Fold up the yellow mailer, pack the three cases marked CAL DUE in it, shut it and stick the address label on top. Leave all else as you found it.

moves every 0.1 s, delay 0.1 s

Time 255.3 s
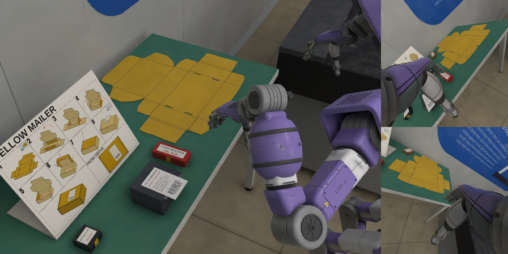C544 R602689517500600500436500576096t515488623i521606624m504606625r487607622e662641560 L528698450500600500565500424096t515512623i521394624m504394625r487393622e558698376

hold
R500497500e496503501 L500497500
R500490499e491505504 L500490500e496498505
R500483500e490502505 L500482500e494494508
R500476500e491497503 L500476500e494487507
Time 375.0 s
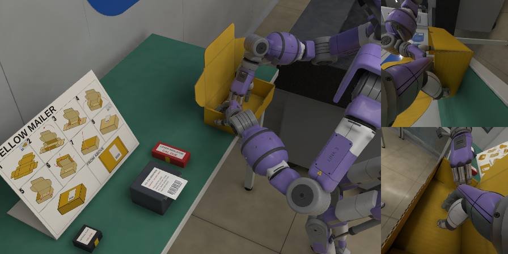C544 R548751544509599512440515421031t515524624i521570626m504570625r487571622e623717579 L523745516436564542448504414023t515465624i521425625m504431626r488437622e575720412

Lt501485495i499509499m500506498
Lt503473487i499517496m500511496
Lt504468484i499520495m500513496r500502499
Lt504472486i500515496m500511496r500504499
Ri501507501 L501499501t504472486i500516496m500512496
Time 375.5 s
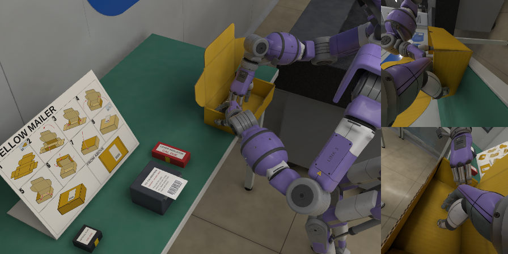C544 R547751544509599512440515421031t515524624i521570626m504570625r487571622e623717579 L522746515436564541449504414015t515461623i521430625m504433625r488435621e575720412

L501498501t504470484i500517495
L500498501r500502500
L500497501
hold
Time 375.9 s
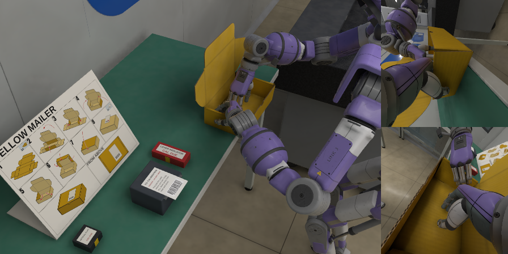C544 R547751544509599512440515421031t515524624i521570625m504570625r487571622e623717579 L523745515436565541448504414014t515461623i521430625m503434625r487437621e575720412

L500496501r501500500
hold
hold
Lt502471485i499515496m501511496r500502499
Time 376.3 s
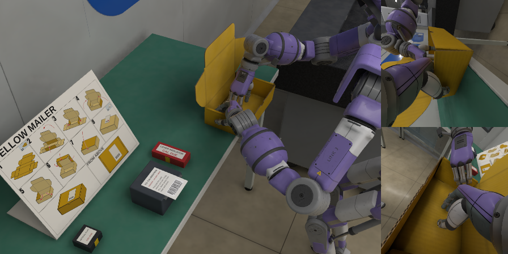C544 R548751544509599512440515421031t515524624i521570625m504570625r487571622e623717579 L523745515436565541448503414013t516461623i521431624m503434625r488437621e575720412

Ri501508501
hold
hold
hold
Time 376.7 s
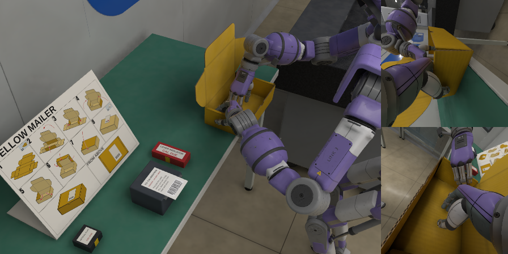C544 R548751544509599512440515421031t515524624i521570625m504570625r487571622e623717579 L523745515436565541448503414012t517460623i521432624m504435625r488437621e575720412

hold
Ri501508502
hold
Rm500501500
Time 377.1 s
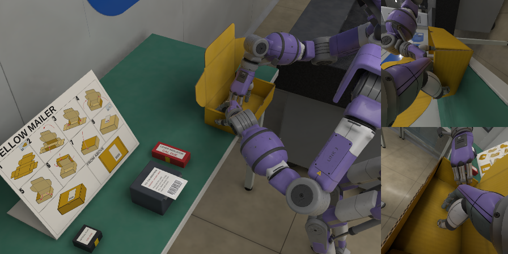C544 R548751544509599512440515421031t515524624i521570625m504570625r487571622e623717579 L523745515436565541448503414011t517460623i521433624m504435625r488437621e575720412

hold
hold
hold
Ri501509502
